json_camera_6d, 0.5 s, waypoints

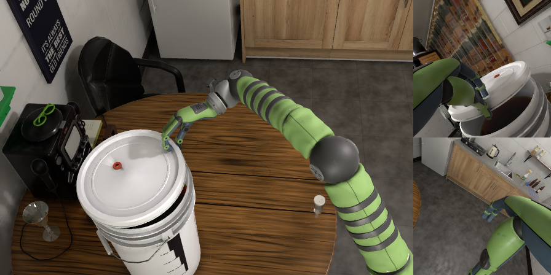R 695 -92 1206, 9 64 77, 15 -77 62, 118, tips 15 -28 141, 23 110 144, 6 110 144. L -89 21 1296, -42 78 46, 74 0 67, 22, tips 14 -24 147, 22 -60 144, 6 -62 144. Camera 1526, -9 -64 -77
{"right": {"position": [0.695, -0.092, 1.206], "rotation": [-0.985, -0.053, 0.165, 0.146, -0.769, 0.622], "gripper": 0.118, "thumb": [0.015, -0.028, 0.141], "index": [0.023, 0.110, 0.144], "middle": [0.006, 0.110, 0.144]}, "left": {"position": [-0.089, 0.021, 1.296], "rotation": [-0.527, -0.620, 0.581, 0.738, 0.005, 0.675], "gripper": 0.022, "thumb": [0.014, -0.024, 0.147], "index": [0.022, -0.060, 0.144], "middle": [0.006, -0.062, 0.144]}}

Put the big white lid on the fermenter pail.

{"right": {"position": [0.695, -0.092, 1.206], "rotation": [-0.985, -0.054, 0.164, 0.146, -0.770, 0.621], "gripper": 0.118, "thumb": [0.015, -0.028, 0.141], "index": [0.023, 0.110, 0.144], "middle": [0.006, 0.110, 0.144]}, "left": {"position": [-0.085, 0.041, 1.319], "rotation": [-0.528, -0.627, 0.573, 0.730, 0.009, 0.683], "gripper": 0.007, "thumb": [0.018, -0.062, 0.142], "index": [0.020, -0.039, 0.135], "middle": [0.005, -0.048, 0.138]}}
